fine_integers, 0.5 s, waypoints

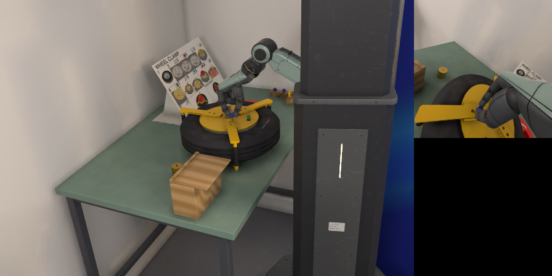R 168 358 928, 0 0 -100, 29 96 0, 1, tips 20 42 149, 21 71 150, 8 54 75, -13 51 68. Base. Camera -1329 93 1647, 86 21 -47, 19 -98 -8
16849,35778,92813,4576,31037,3,132,2031,4203,14888,2133,7114,15010,823,5377,7542,-1344,5131,6774,0,0,0

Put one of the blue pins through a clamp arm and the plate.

16524,36209,92534,4533,30765,619,0,2231,5425,14545,2331,5864,14650,820,5377,7530,-1342,5134,6767,10,-1,0
